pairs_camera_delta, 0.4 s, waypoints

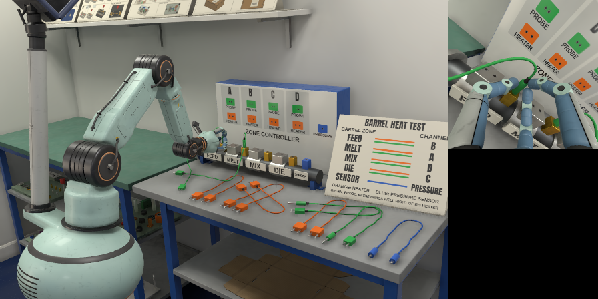R -7 -45 1870, 55 -16 82, 83 -4 -56, 14, tips 0 -18 145, 14 10 144, -3 10 141. Base. Camera 1443, -7 -95 -30

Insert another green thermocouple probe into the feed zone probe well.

position x=+0 y=+0 z=+0 grip=+27 thumb thumb_x=+0 thumb_y=-8 thumb_z=+1 index index_x=+9 index_y=+3 index_z=+1 middle middle_x=-27 middle_y=+8 middle_z=+7 | base forward=+0 left=+0 turn_left=+0.0
